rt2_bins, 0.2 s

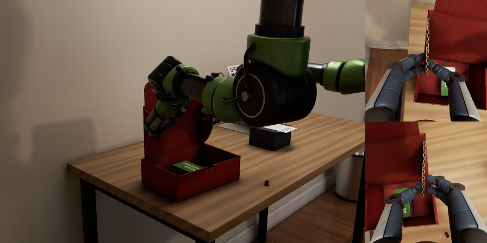R 561 -102 167, 60 -2 -80, -5 -100 -1, 0, tips 0 -8 142, 12 7 145, -12 6 143. L 560 102 167, 60 3 -80, 6 -100 0, 0, tips 0 6 143, 12 -8 146, -12 -8 143. Base. Camera -312 742 501, 74 -62 -27, -64 -77 1

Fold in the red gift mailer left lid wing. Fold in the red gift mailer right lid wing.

0 118 128 122 129 99 128 255 128 128 128 128 128 128 128 128 128 118 127 122 127 99 128 255 128 128 128 128 128 127 128 127 129 128 128 128
